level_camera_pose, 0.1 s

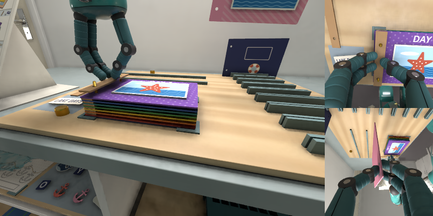R 268 -154 322, -70 71 6, -8 0 -100, 0, tips 0 -5 145, 12 9 146, -12 7 146. L -100 45 263, 0 100 0, 97 -1 -23, 4, tips 0 10 144, 12 -11 145, -12 -11 145. Base. Head 13 25. Camera 897, 0 42 91, 100 0 0
R567462331430571506492500400000t500500500i500500500m500500500 L475511316500600500597499477004t500500500i500500500m500500500 B500500500 E500500

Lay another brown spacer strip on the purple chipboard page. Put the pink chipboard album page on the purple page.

Rt500525485i500480489m500479488 L475512316500600500597499477003t500499499i500501500
